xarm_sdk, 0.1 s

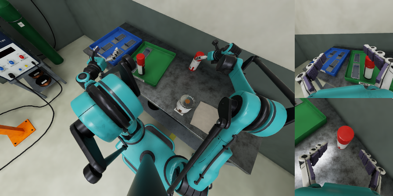R 760 94 190, 45 41 -79, 67 -74 0, 102. L 285 567 340, 90 43 -7, 44 -89 11, 116. Camera 20 40 786, 33 27 -91, 63 -77 0
right.set_servo_cartesian([760.2, 94.4, 189.8, 179.9, -37.8, 42.3])
right.set_gripper_position(750)
left.set_servo_cartesian([285.5, 566.9, 339.7, 123.4, -82.7, 82.4])
left.set_gripper_position(850)

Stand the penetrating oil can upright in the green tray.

right.set_servo_cartesian([781.3, 113.4, 154.0, 179.9, -37.8, 42.4])
left.set_servo_cartesian([285.4, 567.0, 339.6, 123.6, -82.7, 82.2])
